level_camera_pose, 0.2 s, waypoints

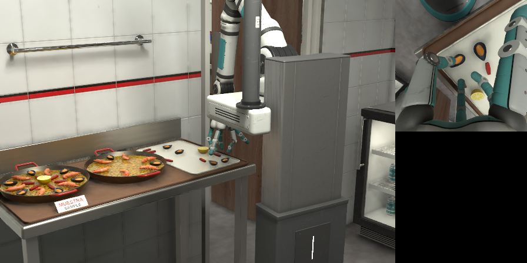R 102 637 2118, 0 100 0, -71 0 70, 46, tips 0 -31 146, 111 -36 131, 18 25 147, -18 25 147, -111 -36 131. Base. Camera 705, 0 26 97, 100 0 0
R526659779500600500429500570046t500500500i500500500m500500500r500500500l500500500 B500500500

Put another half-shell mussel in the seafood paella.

R528660779500600500430500572046i503499497l499500499
